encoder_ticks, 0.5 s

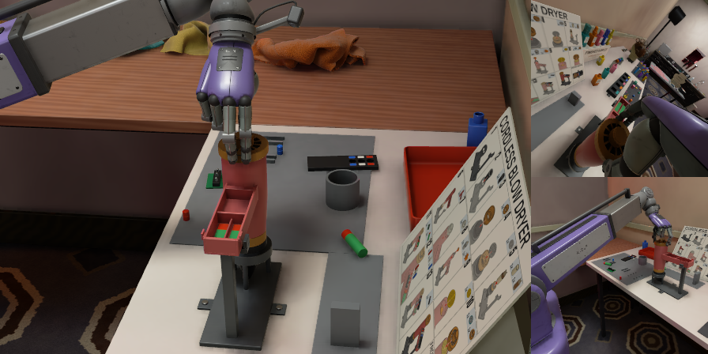R joints -24 108 179 -39 -110 88, 664 154 235, 0 1 -100, 23 -97 -1, 61, tips 12 9 123, 24 85 123, 5 85 123, -8 29 65, -17 31 57. Torso joints 498. Base. Camera 1076 -865 795, -31 82 -49, 94 33 -4
1774,3276,179,1607,792,3044,61,12,9,123,24,85,123,5,85,123,-8,29,65,-17,31,57,498,0,0,2048

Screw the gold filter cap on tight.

1773,3273,186,1604,770,3074,47,20,53,109,22,58,120,5,60,117,-8,29,63,-17,31,57,498,0,0,2048
